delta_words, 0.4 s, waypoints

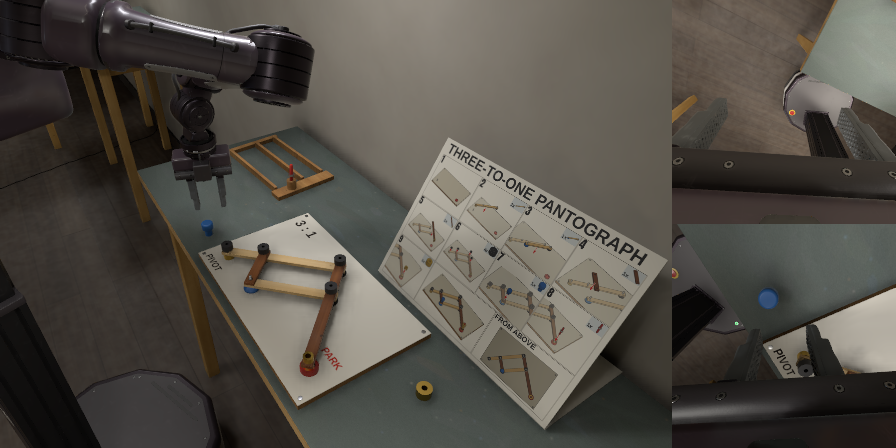R -274 603 896, 0 100 0, 98 0 20, 43. L -566 350 1272, 0 100 0, 79 0 -61, 110. Base. Camera 704, -1 60 80, 100 1 0

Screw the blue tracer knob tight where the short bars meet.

R left 23 down 21 away 17 ccw 14 L left 1 down 1 B500500500
